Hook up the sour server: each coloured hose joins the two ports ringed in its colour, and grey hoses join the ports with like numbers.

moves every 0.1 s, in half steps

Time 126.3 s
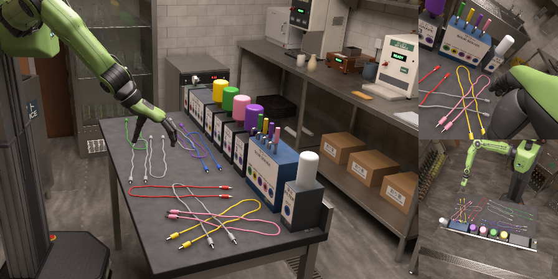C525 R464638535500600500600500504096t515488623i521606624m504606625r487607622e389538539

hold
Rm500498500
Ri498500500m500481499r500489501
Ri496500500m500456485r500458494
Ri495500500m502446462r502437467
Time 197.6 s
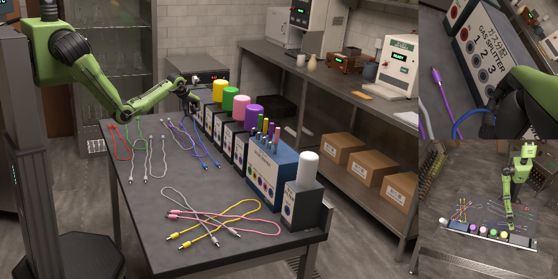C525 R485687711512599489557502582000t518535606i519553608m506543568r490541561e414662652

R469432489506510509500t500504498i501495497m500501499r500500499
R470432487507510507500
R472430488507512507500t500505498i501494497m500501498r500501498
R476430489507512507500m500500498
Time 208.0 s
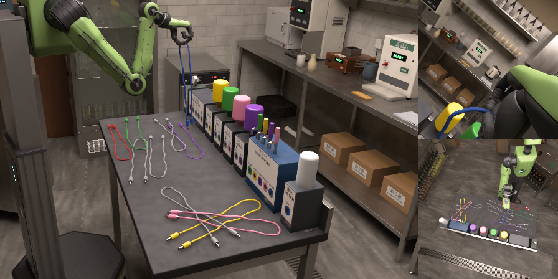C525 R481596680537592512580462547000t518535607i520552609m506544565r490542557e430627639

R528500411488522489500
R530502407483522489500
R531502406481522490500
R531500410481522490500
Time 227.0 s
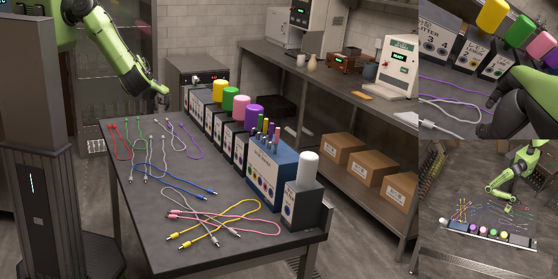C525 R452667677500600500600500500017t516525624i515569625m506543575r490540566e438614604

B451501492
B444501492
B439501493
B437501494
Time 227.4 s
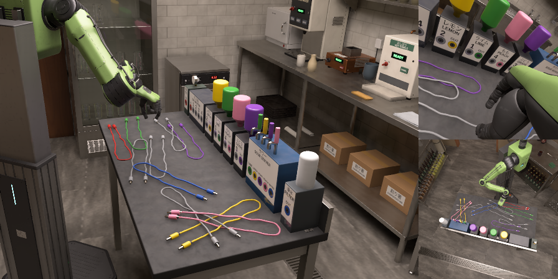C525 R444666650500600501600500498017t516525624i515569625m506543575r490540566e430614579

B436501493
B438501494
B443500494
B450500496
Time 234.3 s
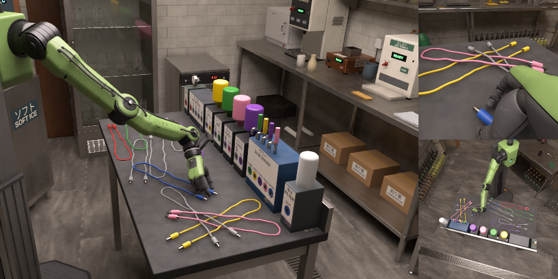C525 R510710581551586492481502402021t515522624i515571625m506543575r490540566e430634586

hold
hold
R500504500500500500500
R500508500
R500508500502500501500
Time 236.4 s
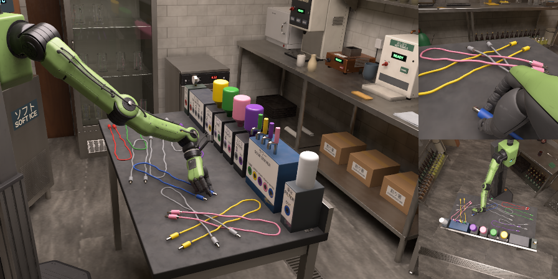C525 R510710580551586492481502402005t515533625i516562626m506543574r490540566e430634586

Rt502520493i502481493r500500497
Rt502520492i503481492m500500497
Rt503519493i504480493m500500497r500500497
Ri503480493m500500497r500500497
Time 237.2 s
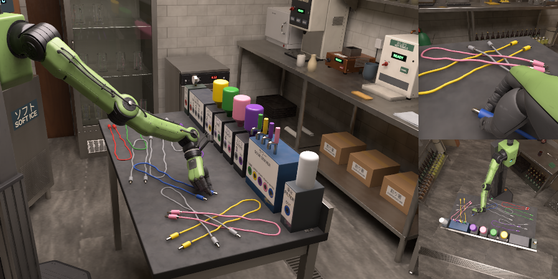C525 R510710581551586492481502402002t514536624i515561626m506544567r491540558e431634586

R504470501494500498500
R511438498488502497500t503516494i503483494m500500497
R510418499483502496500t503510497i502489496m500501498r499501499
R507406504482498498500t503509497i502490497m500501498
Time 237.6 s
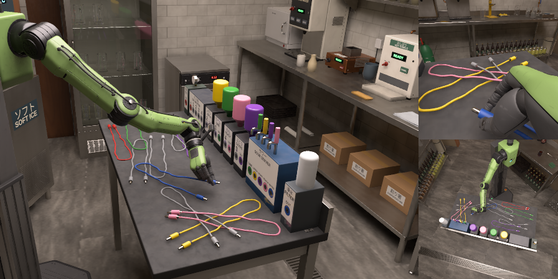C525 R512696580553584484481494402003t515535624i516561626m506544563r490542556e432632581

R504404508481492497500t503512496i502488496m500501499r499501499
R506418509482484498500t503514496i502486496r500501499
R509448511488474499500t502516495i502484495
R513474513493468500500t503518494i503482494
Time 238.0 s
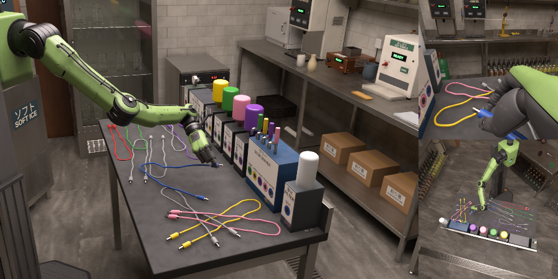C525 R514681583556581483496483402003t515535624i516561626m506545563r490543555e434628572

R517488514494466501500t503519493i503480493
R520496513494466501500t503516494i502483494
R520496513496466499500t502511496i501489496
R519498515496466499500t502509497i501491497
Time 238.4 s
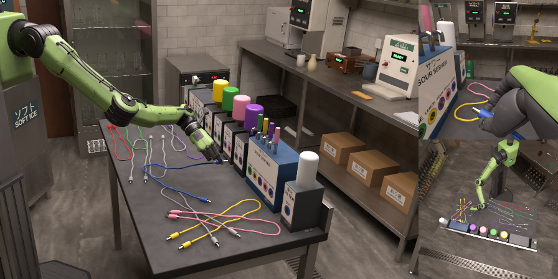C525 R518680586558581495521479404003t515535624i515561626m506545563r490543555e434626565

R518498517494466501500
R517496518494466501500
R517498518494466501500
R514498519494466501500
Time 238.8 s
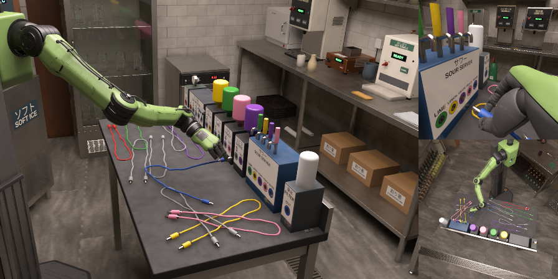C525 R522680590557582507545476414003t516535624i515561626m507545563r490543555e434622559

R511498519494466501500
R508498520494468501500
R505500518494474501500
R502500511497482501500
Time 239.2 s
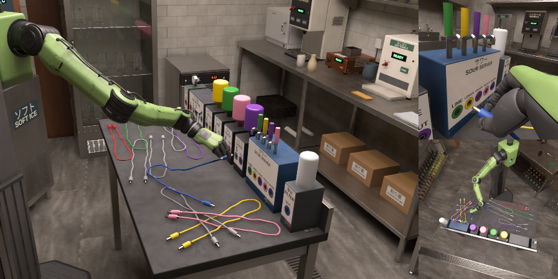C525 R523679594553583516563473427003t516535624i515562626m507545563r490543555e435619555

R501500506
R501500503500498500500
hold
hold
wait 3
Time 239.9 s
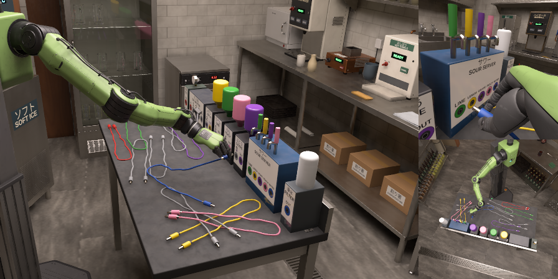C525 R523679595553583517564473428003t516535624i515562626m507545563r490543555e435618555

B502500497
Rt500509497 B510500489
B521500476
R501502503 B533499462
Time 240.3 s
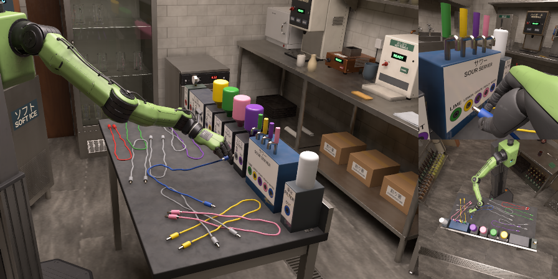C525 R525679591554583515562473426004t516535624i515561626m507545563r490543555e436618555

R502504504 B543498450
B552497441
R503502499 B558497435
B562496430
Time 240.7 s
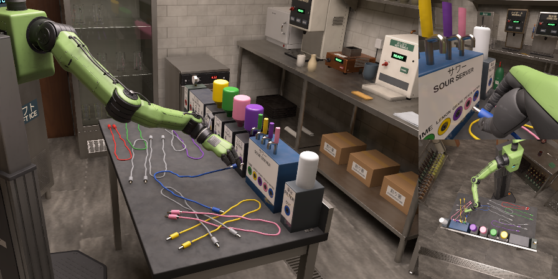C525 R533679575556583505548473416004t515535624i515561626m507545563r490543555e439618555

R500500500 B564496427
B564496427
B561496430
B556496434
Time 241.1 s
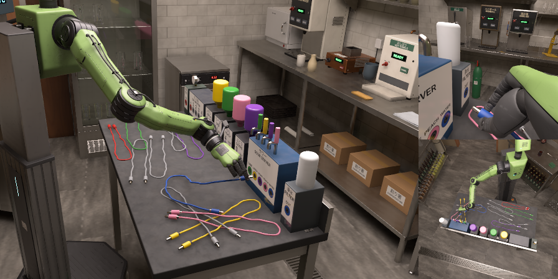C525 R539679554555583492528473408004t515535624i515561626m507545563r490543555e442618554

B549497444
B542498454
B532498465
R499498502 B520499477
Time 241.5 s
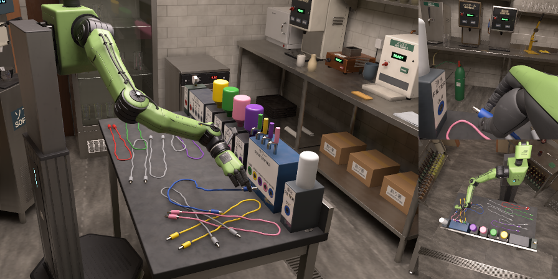C525 R540680538553583484514473405004t515535624i515561626m507545563r490543555e444618553

B508499492
R497496501
hold
hold
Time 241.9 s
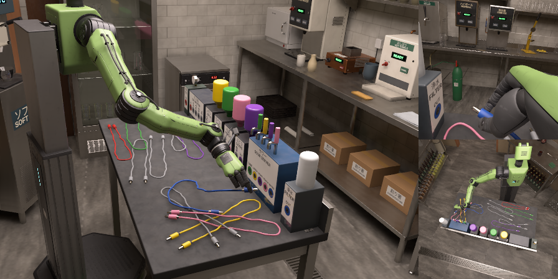C525 R540679538553583484513473404004t515535624i515561626m507545563r490543555e445618554

hold
hold
B500500500
hold
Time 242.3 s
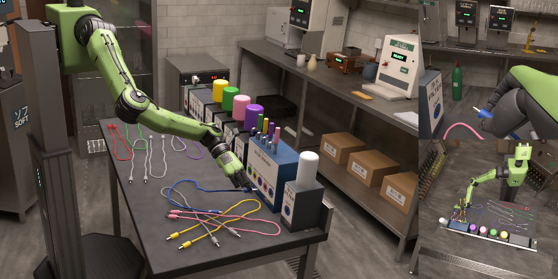C525 R540680537553583484512473404004t515535624i515561626m507545563r490543555e445618554

hold
hold
hold
hold
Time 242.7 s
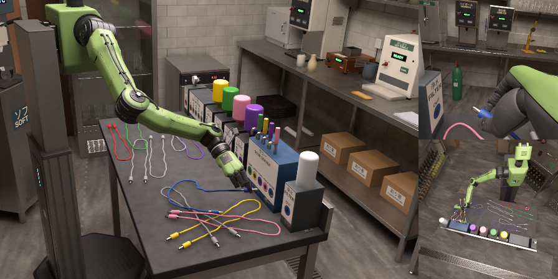C525 R540679537553583484512473404004t515535624i515561626m506545563r490543555e445618554

hold
hold
Rt499510497
R501500503500498500500
R508502510498488503500
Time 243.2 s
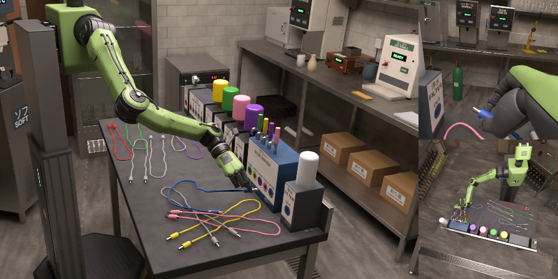C525 R540680538553583485514473405003t514535624i515561626m507545563r490543555e445618554

R513504516497480508500
R520508520497472508500
R523512527498468511500
R526518529498466511500t501510497i502490497
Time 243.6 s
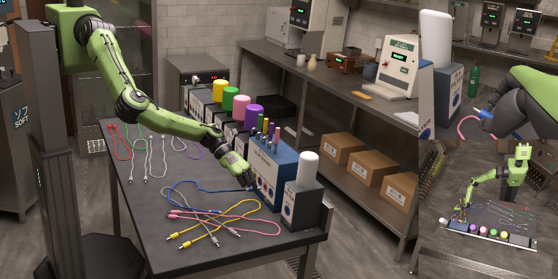C525 R545682543550587494536473411003t514535624i515561626m507545563r490543555e445618554

R528528533498466511500
R529542536501470510500t502512497i502489497
R528550538504476508500t501511497i501490497
R522544536504484505500t501512496i501488496
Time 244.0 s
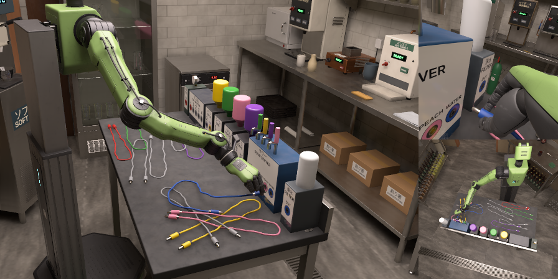C525 R551691551544590505555477420003t515535624i515562626m506545563r490543555e447626561

R513534530504492505500t501514495i502486495
R506518516t501511497i502489497
Rt501510497i502491497
hold
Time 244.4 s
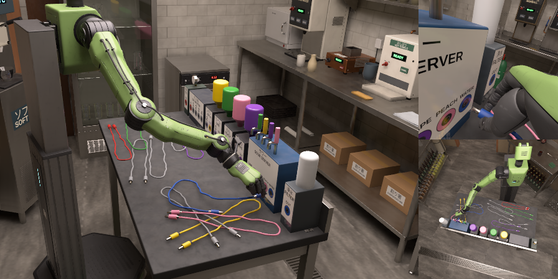C525 R552695554542590507557479421003t515535624i516562626m506545563r490543555e449629566

R498498499
hold
hold
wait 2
R509500504
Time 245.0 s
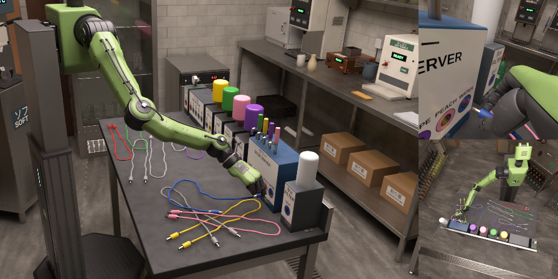C525 R552695554542590507557479421003t515535624i516562626m506545563r490543555e449629566

R517502507
R519502508
R514500507
R511498505500500500500
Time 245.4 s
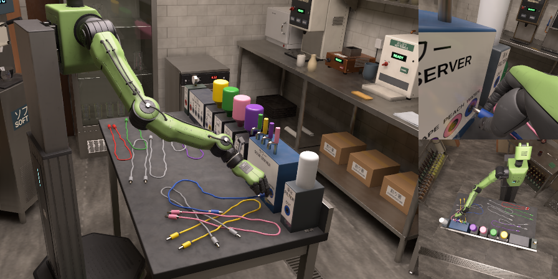C525 R556695556542590507557479421003t515535624i516562626m506545563r490543555e452630570

R509500504
hold
hold
R502498501t503510497i501491498
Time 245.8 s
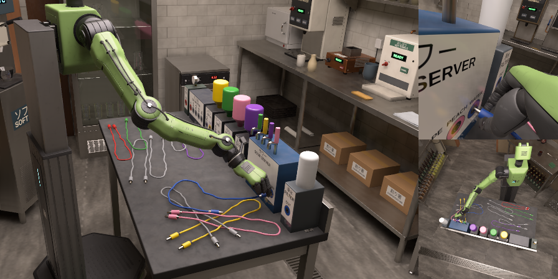C525 R557695556542591507557480421003t514535624i516562626m506545563r490543555e453631572

hold
R503498502501500498500t503513496i501489497r500500501
R505498503504508501500t503519493i502483494
R507498507506516502500t503522491i503479492
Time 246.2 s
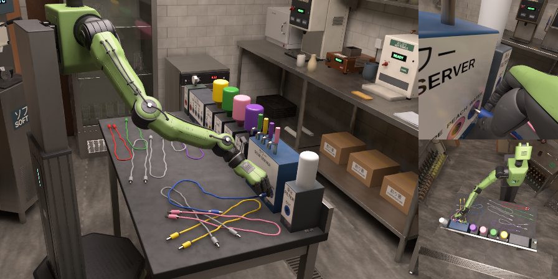C525 R557695556542590507555481419003t515535624i515561626m506545563r490543556e454631572

R509500508507518504500t504525490i504477491
R511500509507516504500t506527488i505474489
R511500509i505473488
R512498511503502499500r500500499
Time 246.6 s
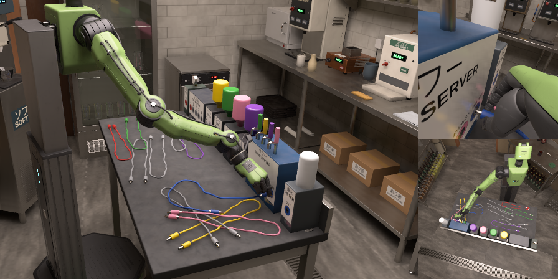C525 R558695557541591506547485413001t512537623i515561626m507545563r490543556e457631576

R512498511t508527488
hold
hold
R513500513504504501500
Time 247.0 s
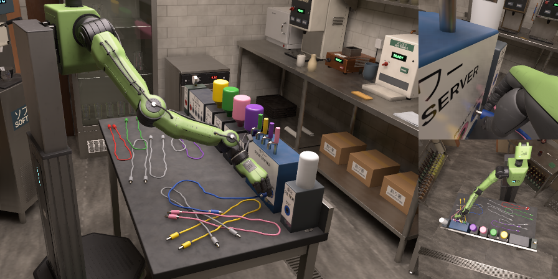C525 R558695557540591506546486412001t512537623i516561626m506545563r490543555e457631577

R516500515506508502500
hold
hold
R509500511t510526488
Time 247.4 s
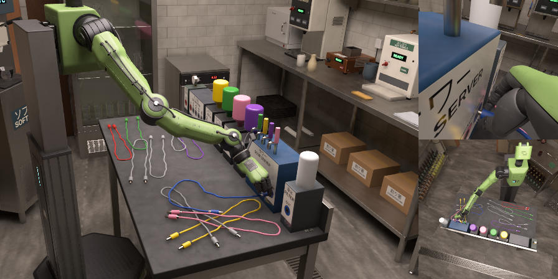C525 R559695557540592506542488410001t512537623i516561626m506545563r490543555e459630579

hold
R508500510t507520492i503479492
R506500509501500498500t502507498i501493498
R503500507t499499500i500501500
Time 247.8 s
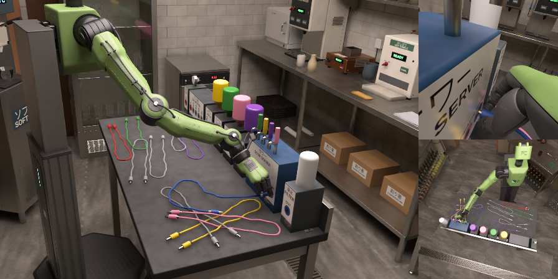C525 R559695558540591506542488410001t513537623i515562626m507545563r490543555e459631579

R499500504t499498500i500502500
R493502500498496499500t499496500i500502500
R479502491498490492500t500495500i500502500
R469502482501484484500t501494500i500502499m500499505r500498505
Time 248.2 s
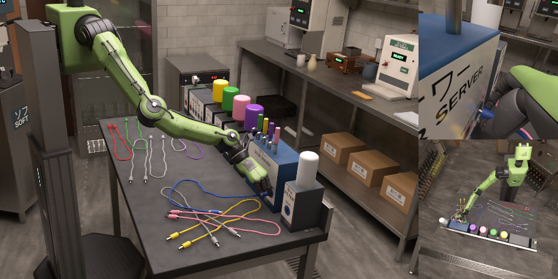C525 R558695558543590507545486412007t512533623i515566626m506545563r490543555e455631575

R468504476504480483500t502495501m500499504r500499505
R474504481507480486500t502497501i500499500m500499507r500499505
R487504491506486492500t502498501r500499506
R497502501i500498500m500501504
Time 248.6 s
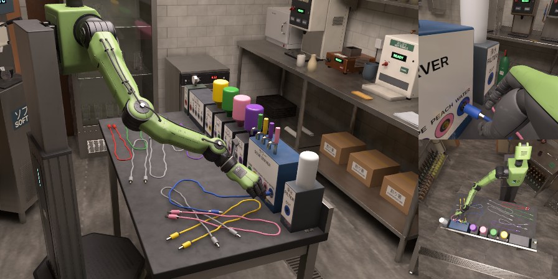C525 R552695554550585516554484418012t514528624i515567626m507543570r490541562e447629564

Rm500500502r500499504
Rm500500502
Rt500505500i500495500m500500503
Rt500506500
